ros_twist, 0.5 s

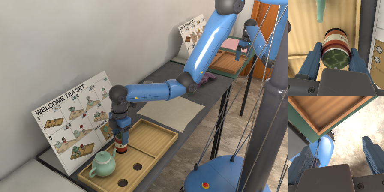R 401 -361 121, 4 -2 -100, 0 -100 2, 94. L 123 700 88, 0 0 -100, 98 17 0, 51. Base. Camera -683 1070 863, 72 -44 -54, -51 -86 1

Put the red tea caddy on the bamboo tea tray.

right_twist: {linear: {x: 0.000, y: 0.000, z: 0.000}, angular: {x: 0.00, y: 0.00, z: 0.00}}
right_gripper: {position: 0.094}
left_twist: {linear: {x: 0.001, y: 0.001, z: -0.023}, angular: {x: 0.00, y: 0.00, z: 0.00}}
left_gripper: {position: 0.042}
cmd_vel: {linear: {x: 0.000, y: 0.000}, angular: {z: 0.000}}
